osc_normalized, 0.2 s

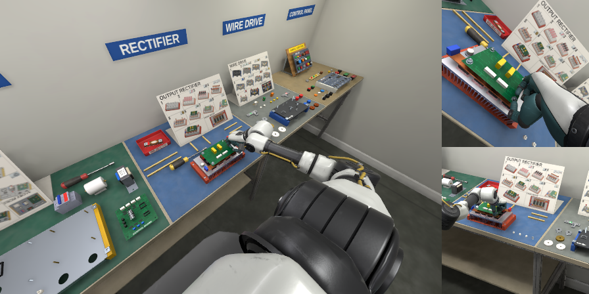R 422 -449 82, 8 0 -100, 99 15 8, 6, tips 18 32 106, 18 63 108, 6 43 74, -10 40 66, -21 39 59. Base. Head -40 48. Camera 51 -57 699, 51 -43 -74, -64 -77 0

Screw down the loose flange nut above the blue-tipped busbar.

[0.003, 0.005, -0.002, 0.000, -0.003, 0.358, 0.86, 0.000, 0.000, 0.000, 0.000, 0.000, 0.000, 0.000, 0.000, 0.000, 0.000, 0.000, 0.000, 0.000, 0.000, 0.000, 0.000, 0.000, 0.000, 0.000, 0.000]
